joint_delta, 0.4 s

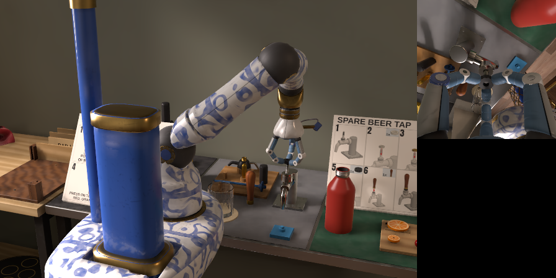R joints 86 47 76 113 -52 65 -166, 411 -213 170, -1 0 -100, -100 2 1, 20, tips 0 -20 132, 16 9 132, -15 8 132. Torso joints 581. Base. Camera -1066 -548 786, 87 35 -34, 37 -93 -1

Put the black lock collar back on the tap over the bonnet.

R497502495503496495504485t500504498i494496496m505497497 B500500500
